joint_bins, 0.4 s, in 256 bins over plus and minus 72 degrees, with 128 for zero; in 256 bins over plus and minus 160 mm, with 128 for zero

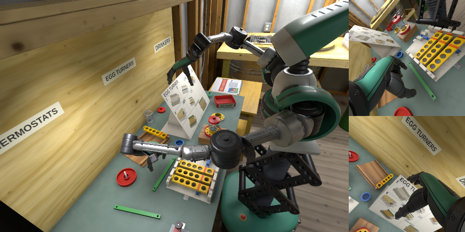R joints 121 22 -92 91 -100 84 -110, 526 7 348, 0 0 -100, 100 0 0, 96, tips 15 -12 123, 21 106 124, 4 106 125, -13 107 122, -28 104 102. L joints 87 42 -83 41 118 -100 -109, 547 339 114, 0 2 -100, 34 94 1, 46, tips 15 -5 124, 15 -88 125, 6 -44 74, -10 -40 66, -22 -39 59. Torso joints 283. Base. Camera 282 792 754, 28 -75 -60, -95 -30 -7

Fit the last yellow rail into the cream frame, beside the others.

128 130 128 129 128 127 127 255 128 128 128 128 128 128 128 128 128 128 128 128 128 128 128 128 127 128 128 128 128 129 121 128 128 128 128 128 128 128 128 128 128 128 128 128 128 128 128 124 189 142
